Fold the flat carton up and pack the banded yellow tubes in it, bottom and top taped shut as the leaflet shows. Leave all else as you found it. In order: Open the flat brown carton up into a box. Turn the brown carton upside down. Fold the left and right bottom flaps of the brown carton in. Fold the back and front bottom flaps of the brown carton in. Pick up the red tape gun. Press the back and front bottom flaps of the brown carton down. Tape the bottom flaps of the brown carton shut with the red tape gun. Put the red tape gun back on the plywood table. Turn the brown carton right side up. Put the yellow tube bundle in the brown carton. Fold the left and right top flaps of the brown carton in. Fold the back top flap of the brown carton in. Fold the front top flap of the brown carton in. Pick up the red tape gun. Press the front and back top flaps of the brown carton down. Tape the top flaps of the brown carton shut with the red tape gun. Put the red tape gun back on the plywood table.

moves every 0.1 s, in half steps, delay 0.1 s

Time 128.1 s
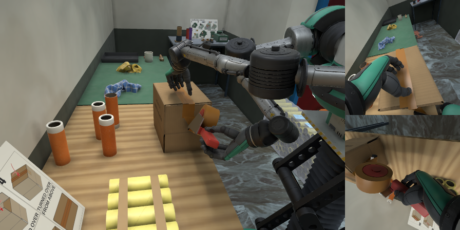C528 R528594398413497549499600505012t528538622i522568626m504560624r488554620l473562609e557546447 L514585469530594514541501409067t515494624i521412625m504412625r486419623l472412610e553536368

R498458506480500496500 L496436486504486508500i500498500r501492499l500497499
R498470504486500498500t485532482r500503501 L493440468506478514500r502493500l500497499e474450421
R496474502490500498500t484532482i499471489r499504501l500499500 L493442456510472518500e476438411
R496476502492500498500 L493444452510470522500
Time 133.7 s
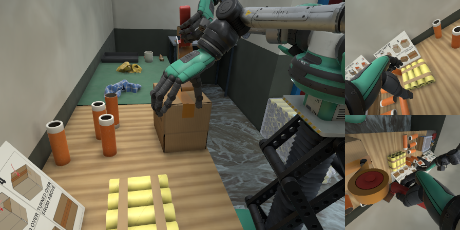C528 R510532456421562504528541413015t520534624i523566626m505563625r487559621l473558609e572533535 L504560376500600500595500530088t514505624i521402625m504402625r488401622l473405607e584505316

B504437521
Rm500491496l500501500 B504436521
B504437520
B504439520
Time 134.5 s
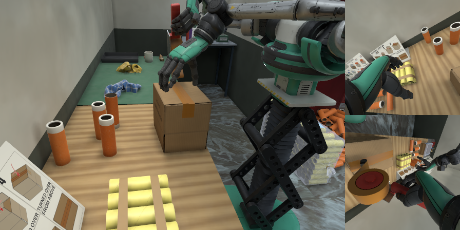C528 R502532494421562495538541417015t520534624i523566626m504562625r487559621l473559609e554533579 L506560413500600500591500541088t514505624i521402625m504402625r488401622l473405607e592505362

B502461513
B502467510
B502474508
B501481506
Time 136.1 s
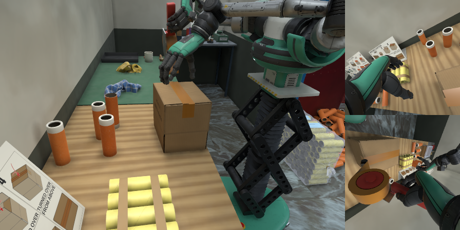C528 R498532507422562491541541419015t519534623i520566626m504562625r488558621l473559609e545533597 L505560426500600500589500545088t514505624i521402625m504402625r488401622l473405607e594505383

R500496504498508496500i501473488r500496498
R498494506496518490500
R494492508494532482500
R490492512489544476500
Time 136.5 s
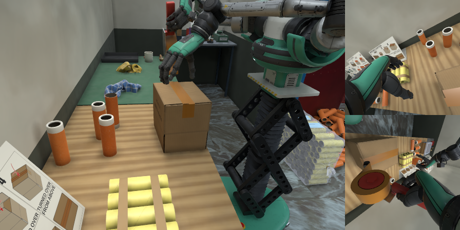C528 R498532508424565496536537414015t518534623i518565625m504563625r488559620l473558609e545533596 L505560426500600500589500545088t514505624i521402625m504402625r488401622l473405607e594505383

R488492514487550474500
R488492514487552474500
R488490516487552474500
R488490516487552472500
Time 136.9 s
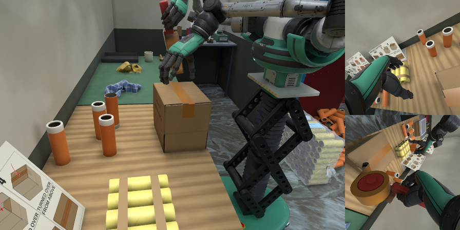C528 R496531512440579514508524403015t517534624i518565625m504563625r488559620l473558609e543531594 L505560426500600500589500545088t514505624i521402625m504402625r488401622l473405607e594505383

R486492516487550472500
R486492516487550474500
R486490518487550474500l495502500
R486492518487552472500
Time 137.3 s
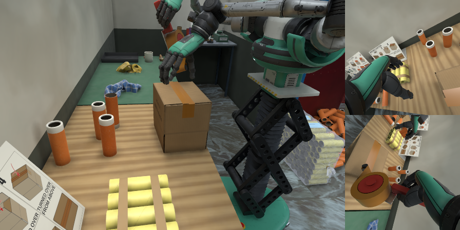C528 R494531516464590524476516404015t516533624i518565625m504563625r488560620l473558609e542529591 L505560426500600500589500545088t514505624i521402625m504402625r488401622l473405607e594505383

R484496520485552474500t494537480r501495498l501501500
R481502524486552480500e502496504
R475514533486554486500e512502522
R471524539484556492500t498538480i502477491l501498500
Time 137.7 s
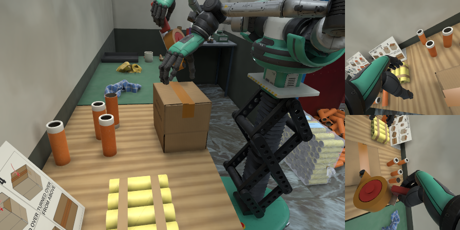C528 R491531520488596523445513418016t511532624i519562624m504563625r488561621l472560609e541528591 L505560426500600500589500545088t514505624i521402625m504402625r488401622l473405607e594505383

R469528541484556494500
R469532541484556496500t500539480i500481492
R469530541486556496500i496486494l495501500
R469532541486556496500t504540480
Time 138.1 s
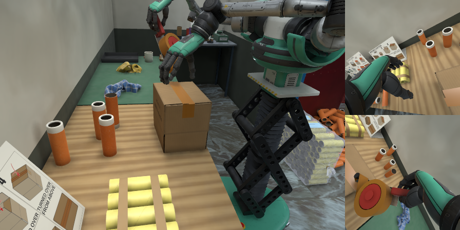C528 R484538529499599514417507445015t506530624i524558624m505563624r488561621l472559609e545530596 L505560426500600500589500545088t514505624i521402625m504402625r488401622l473405607e594505383

R469530541484558496500
R469530541484558496500i498484493m500490497l504501500
R469530543484556496500t506540480r501493498
R471532543484556496500
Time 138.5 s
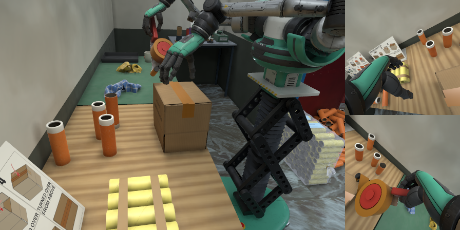C528 R478545537505600502402505483016t506531623i522559624m504563625r488561621l470560609e547534599 L505560426500600500589500545088t514505624i521402625m504402625r488401622l473405607e594505383

R471542537484556498500t508540480l502498500
R471556529484556502500
R470578521486556508500t509541480e510526508
R470594513488554512500t510541480l495500500e508530504
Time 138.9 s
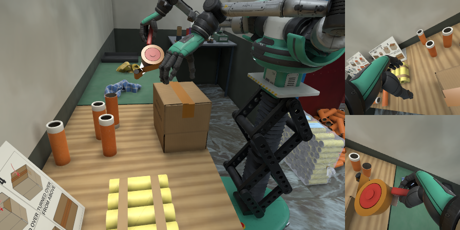C528 R471556544503599489403505523016t507530624i522559624m504563625r488560621l472559609e549538601 L505560426500600500589500545088t514505624i521402625m504402625r488401622l473405607e594505383

R470604507488554512500
R470604505486554514500t510541479r500493497l502501500
R470606505486554514500
R470606505486554514500
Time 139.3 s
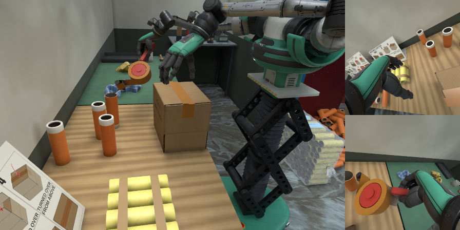C528 R464578545488598484419500558016t508531624i522560624m504563625r488560621l470560609e550545600 L505560426500600500589500545088t514505624i521402625m504402625r488401622l473405607e594505383

R470606505488554514500t511541479r501493497l501499500
R470604505488554516500e489544456
R474600503488548514500e489540452
R476594501490538512500t512541479i498482492e493538452
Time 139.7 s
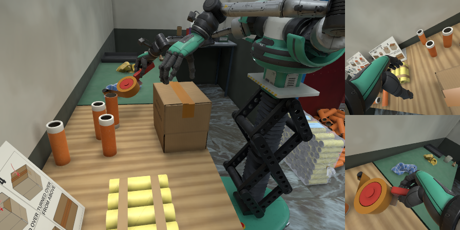C528 R457601546472595484446498584016t509531624i522560624m504563625r488560621l472559609e548555592 L505560426500600500589500545088t514505624i521402625m504402625r488401622l473405607e594505383

R482586498494522508500e495534458
R488576496498510504500e499528468
R494568498e502524478
R500564500e506520484
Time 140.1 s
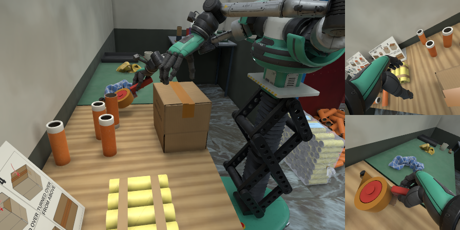C528 R453619546466593486459499591016t512531624i522562624m504563625r488559621l472559609e547562583 L505560426500600500589500545088t514505624i521402625m504402625r488401622l473405607e594505383

R508560502e510520492
R516554504t511541479i498480492l500501500e512518500
R520556506e512520500
R516552506498500498500t512541478r501493497l495501500e512516500
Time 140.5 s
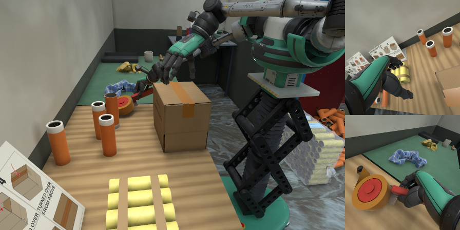C528 R455631547465593486459499591016t512531624i520561624m504563625r488560621l472560609e548567581 L505560426500600500589500545088t514505624i521402625m504402625r488401622l473405607e594505383

R514548504e508514496
R510542506
R508530504m500491497r501491496l504500500
R506520504
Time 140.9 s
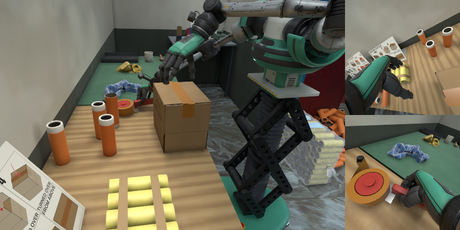C528 R458641548465593485459499591016t516531624i519563625m504562625r488559621l467560609e550570580 L505560426500600500589500545088t514505624i521402625m504402625r488401622l473405607e594505383

R506510502
Rt505540479i501477491r500495498l502499500
hold
R500498500
hold
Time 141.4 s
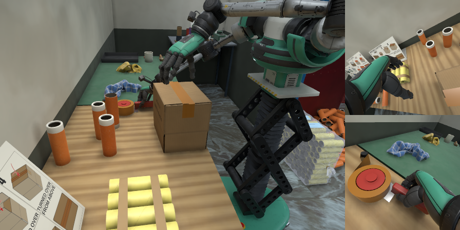C528 R459643548465593485459499591016t517532624i518564625m504562625r488558620l473560609e551571580 L505560426500600500589500545088t514505624i521402625m504402625r488401622l473405607e594505383

Le496518496
Le494538490
Rt504539479l500499500 L500500500e492552488
Le492552490
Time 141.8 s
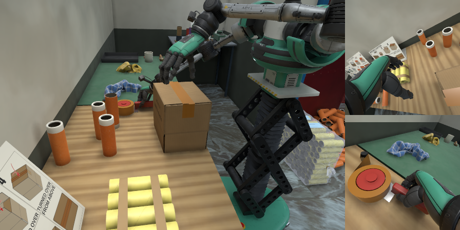C528 R458643548466593485459499591016t517532624i518564625m504562625r488558620l473559609e551571580 L505560426500600500589500545088t514505624i521402625m504402625r488401622l473405607e593509382

Le488558494
Le490556494
Rt503539480l500501500e498498500 Le490552498
Le492550500
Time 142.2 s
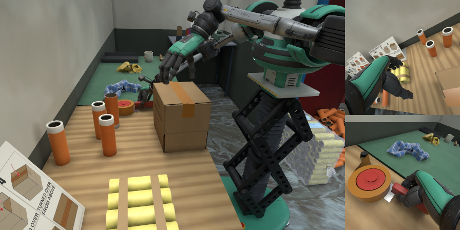C528 R458643548466593485459499591016t517532624i518564625m504562625r488558620l473559609e551571579 L505560426500600500589500545088t514505624i521402625m504402625r488401622l473405607e591521380

Le488554504
Le488556506
Le486556510
Rt502539480i502476490 Le488558512
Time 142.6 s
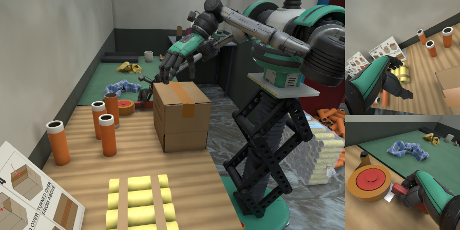C528 R458643548466593485459499591016t517532624i518564625m504562625r488558620l473560609e551571580 L505560426500600500589500545088t515505624i521402625m504402625r488401622l473405607e589531381

Le486558516
Le486562520
Le485566526
Rt501539480i498477491l500499500 Le483566532
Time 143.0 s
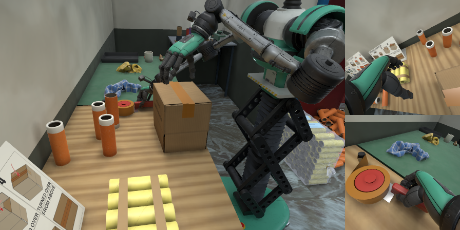C528 R459643548466593485459500591016t517532624i522563625m504562625r488559621l473560609e551571580 L505560426500600500589500545088t515505624i521402625m504402625r488401622l473405607e586544384

L500500500500500500500e483566538
Le483562540
hold
Rt500539480i498477490m501491496l500501500
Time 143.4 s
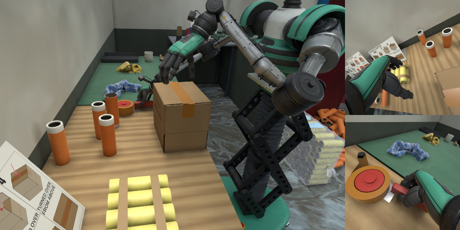C528 R458643548466593485459500591016t517532624i522564625m504562625r488559621l473559609e551571579 L505560426500600500589500545088t515505624i521402625m504402625r488401622l473405607e583557392

hold
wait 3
Rt500534484i501479492m500492496
Rt499515496i501491498m500497499r500498499
Rt500499500i500501500m500501500r500501500
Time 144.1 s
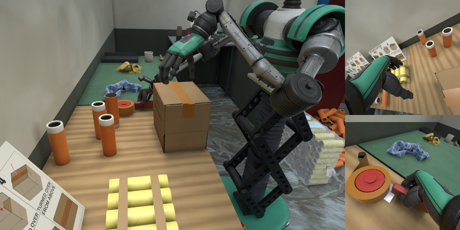C528 R458643548466593485459500591016t516532624i519564625m504562625r487559621l472560609e551571579 L505560426500600500589500545088t515505624i521402625m504402625r488401622l473405607e583558393

Rl500501500
Rt500499500i499502500m500502500r500502500l500503500
Rt500499500i499502500m500502500r500502500l500503500
Rt500496500i500504500m500505500r500505500l500506500
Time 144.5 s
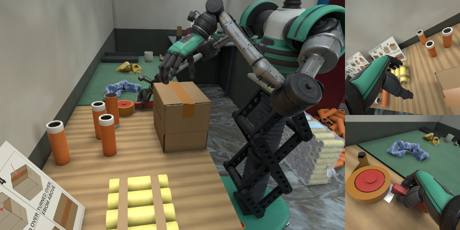C528 R458643548466593485459500591021t516529624i519566625m504564626r487561621l472561609e551571579 L505560426500600500589500545088t515505624i521402625m504402625r488401622l473405607e583558393

Rt499495500i501504500r500506501l500509500
Rt499497500i502502500r500506501l500507500
Ri502499500
Rt500499500i501500500m500502500r500504500l500503500
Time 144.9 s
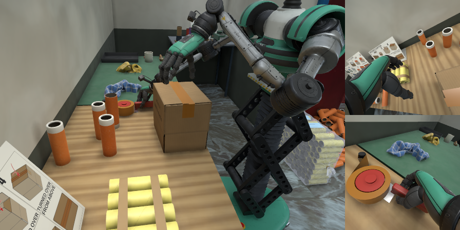C528 R459643548466593485459500591029t515525624i520570625m504568626r487567622l472570609e551571579 L505560426500600500589500545088t515505624i521402625m504402625r488401622l473405607e583558393

Rt500495500i501504500m500505500r500506500l500506500
hold
hold
Rt500499500
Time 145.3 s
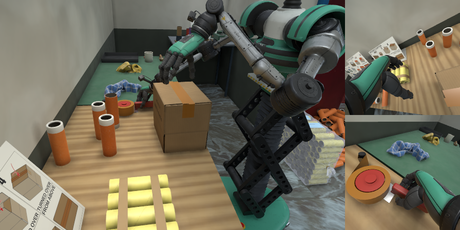C528 R459643548466593485459500591038t515521624i521573625m504573626r487573622l472576609e551571579 L505560426500600500589500545088t515505624i521402625m504402625r488401622l473405607e583558393

R500498500t500495500i500505500m500505499r500506500l500505500
R502494500t500499500i500501500m500501499r500501500l500501500
R504476502t500495500i500505500m500505500r500505500l500505500
R508456504
R510440506
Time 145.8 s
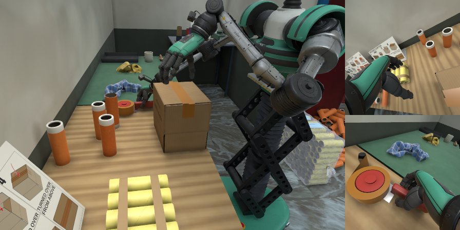C528 R459641548466593485459500591043t515518624i521576625m504576625r487577622l472579609e551570581 L505560426500600500589500545088t515505624i521402625m504402625r488401622l473405607e583558393

R512434506498500500500i500501500m500501500r500501500 L502500500
R508438500486492500500t500497500i500502500m500502500r500502500l500502500 L512508502512504504500e522520496
R504448490470482499500t500499500i500501500m500501500r500501500l500501500 L522522502526508509500
R500460480452470497500t500495500i500505500m500505500r500505500l500505500 L534536503542512515500
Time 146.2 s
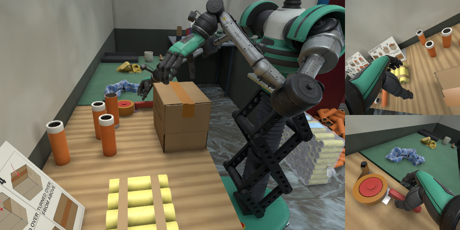C528 R461629548466592481457503590050t515514624i521579625m504579625r487580622l472582609e552566588 L506560427499600503590500544088t515505624i521402625m504402625r488401622l473405607e584560392

R497468472438462495500t500499500i500501500m500501500r500501500l500501500 L544544503554516519500
R495470468430460496500t500494500i500506500m500506500r500506500l501505500e527480547 L550548505559518523500
R493472468428460496500t500499500i500501500m500501500r500501500l501501500 L550550507561518523500e642564513
R495474468432460504500t500494500i500506500m500506500r500506500l501504499 L544554507559518523500e627572543
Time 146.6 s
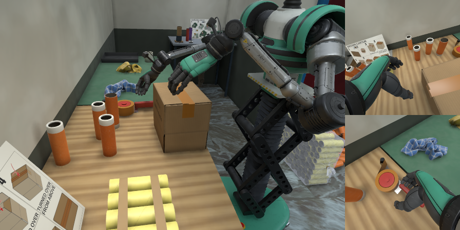C528 R461621541478577440439537570057t515511624i521583625m504583625r487583622l472586610e558563599 L514569429489592538594498533088t515505624i521402625m504402625r488401622l473405607e607570388

R503478468436462511500t500499500i500501500m500501500r500501500l500500499 L538560505559518523500
R523484471449468529500t500494500i500506500m500506500r500506500l500506498 L524562503553514525500
R547490471459474549500t500497500i500502500m500502500r500501500l500501500 L512564502547510529500
R563496471469480561500t500494500i500505500m500505500r500505500l500504499 L504564502543508529500
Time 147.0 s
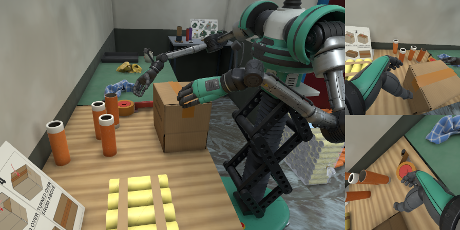C528 R463615533495542409421553529066t515507624i521587625m504587625r487588622l473589608e563565602 L521579432482567572598503521088t515505624i521402625m504402625r488401622l473405607e631585399

R565498473473484561500t500494500i500505500m500506500r500506500l500504499 L502562504541506529500
R563500473473486561500t500497500i500503500m500503500r500503500l500502499 L498562504539508529500
R565502473471486563500t500495500i500505500m500505500r500505500l500505498 L496566504539508529500
R569502474469486567500t500497500i500503500m500503500r500503500l500503499 L496568506541510531500
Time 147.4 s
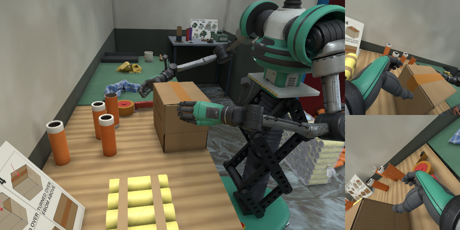C528 R476613526494521402402518509079t515500624i521593626m504594626r487594622l473594607e580582598 L522591433476538589597518519088t515505624i521402625m504402625r488401622l473405607e636594416

R571502472470484571500t500496500i500504500m500504500r500505500l500504498 L496568510539510535500
R567502472472482575500 L496562514533510543500e443516539
R555500477478478577500 L494546520515508556500e444504507
R544498483486478576500l499503499 L493532524495502566500e440498489
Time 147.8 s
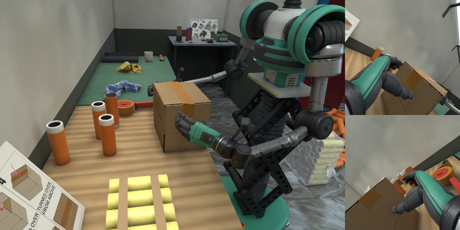C528 R490611521501500400405470499087t515496624i521598626m504598626r487599622l473596606e591597575 L521604435477505597591537520088t515505624i521402625m504402625r488401622l473405607e627600429

R538498487490478578500 L491522526484500572500e428494496
R536498489492478576500 L493518528482500570500e418492504
R528496491493482564500 L495514524485500560500e426488504
R520496494497486546500 L496510518489500544500
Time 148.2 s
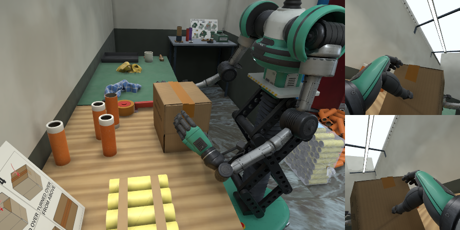C528 R499611518516497401436424492088t515495624i521598626m504598626r487599622l472599605e577595567 L520609440477500597563576515088t515505624i521402625m504402625r488401622l473405607e612599429

R514498494499492524500 L498504508493500524500
R508500496
R504500498500498502500
hold
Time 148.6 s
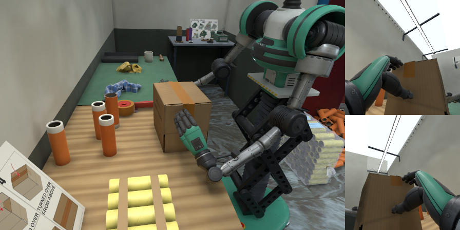C528 R502610518522500402454412490088t515495624i521598626m504598626r487599622l472599605e570592565 L519610443477500597545589511088t515505624i521402625m504402625r488401622l473405607e605597429

hold
hold
hold
L500500500
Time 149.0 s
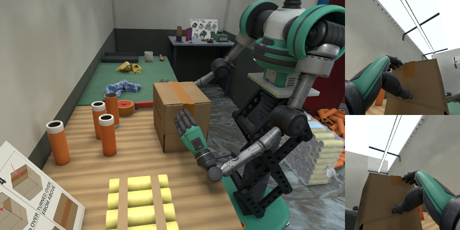C528 R502610518522500403454412489088t515495624i521598626m504598626r487599622l472599605e569592565 L519610443477500597546588511088t515505624i521402625m504402625r488401622l473405607e605597429

L500502500
hold
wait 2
R502500494 L498498506
R506502486 L496498514
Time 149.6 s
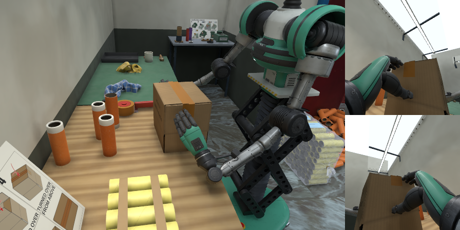C528 R502610518522500403454412489088t515495624i521598626m504598626r487599622l472599605e569592565 L519611443477500597546588511088t515505624i521402625m504402625r488401622l473405607e604597429

R506502482 L496498518
R506500482 L496498518
R504498484 L496500516
R504500488 L496500512
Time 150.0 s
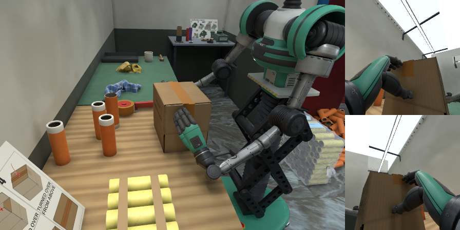C528 R503611514522500403454412489088t515495624i521598626m504598626r487599622l472599605e571592564 L518610446477500597546588510088t515505624i521402625m504402625r488401622l473405607e605598430

hold
hold
Rm501499501 L500500508t501500500
Lm499500501
hold
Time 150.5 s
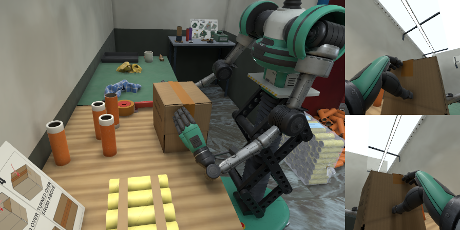C528 R503610514521499402454412491089t515495624i521598626m504599625r487599622l472599605e571593563 L518610446477500597546588511088t515505624i521402625m504401624r488401622l473405607e605598431

R504494492502498498500 L498494508500502498500
R504484490504498496500m501498501 L498484508500502496500
R502474490504496492500 L498472508500502492500m500500502
R504468492504496488500 L500466510502502486500t501499500
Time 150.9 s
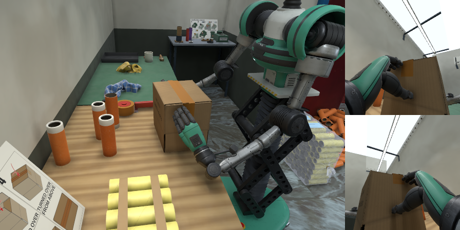C528 R502608514521499402452413490089t515495624i521598626m504599625r487599622l472599605e573594564 L518608446477499597547587512089t515505624i521402625m504402625r488401622l473405607e606598431

R504468494508498480500 L498470510503502476500
R504476492509498470500m500498502 L496476510505504468500
R504484492509498464500 L496482510507504464500
R504486492511498462500 L496486510509504462500
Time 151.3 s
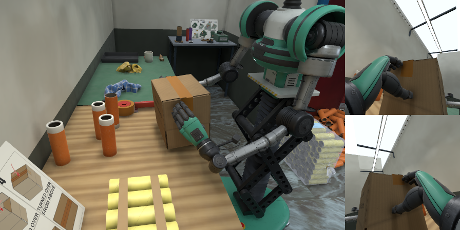C528 R502603514521499402437423487088t515495624i521598626m504599625r487599622l472599605e581597567 L518603446477500597562577515088t515505624i521402625m504401626r488401622l473405607e613600432

R504488492511498462500 L494488510507504460500t501500501
R504490492511498462500 L496490510507504460500
R504496494509498462500 L496496512507504462500
R502500494509496462500 L496502512509504462500
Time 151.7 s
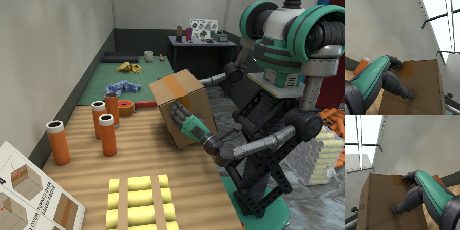C528 R502601514520499402419444484088t515495624i521598626m504599625r487599622l472599605e590598571 L517601446477500597581556519089t515505625i521402625m504401626r488401622l473405607e621600431

R502502492509496462500 L496500510507504460500t500496501i500503501m500501500
R502502490509496462500 L496500510507504460500t500488502i500507501m500503500
R506502492509498462500 L498504510509504460500t501481502i500510501m500505500
R506502494509498462500 L498504510509504460500t501480502i500509501m500506501
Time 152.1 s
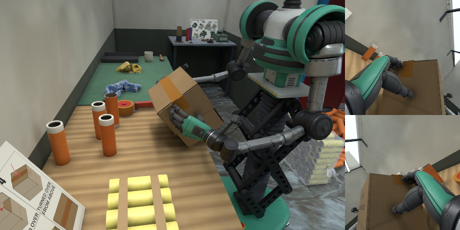C528 R502602515520499402407469482089t515495624i521598626m504599626r487599622l472599605e595597577 L516601446478500598593531521083t514501626i521406626m504401625r488401622l473405607e627600428

R502506492509496460500 L496506510509504460500t501484501i500505501
R502506492509496460500t501500500 L494508512509502462500t501492500i500500501m500502500
R504508492509498460500 L494512512509502462500t501500499i500497500
R506512492507498462500 L496510510507502460500t500505499i500495499m500499500
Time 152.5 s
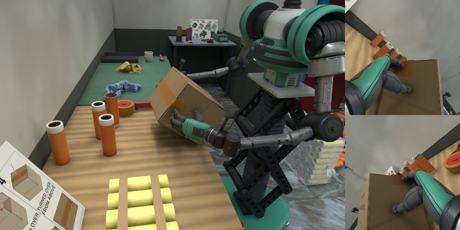C528 R501603515519500402402498481088t514496624i521598626m504599626r487599622l472599605e596594586 L516603447479500598598502521068t515491627i521411627m504405626r488401622l473404607e631597421

R504512492507498462500t502499500 L496510510507502460500t500507499i500495499m500498500
R504510492507498460500m501497500 L496512510507502460500t500508499i500494499m500497500
R504510494507498460500 L496514510509502460500t500507499i500496499
R504512494507498462500 L496514510509502464500t500506499
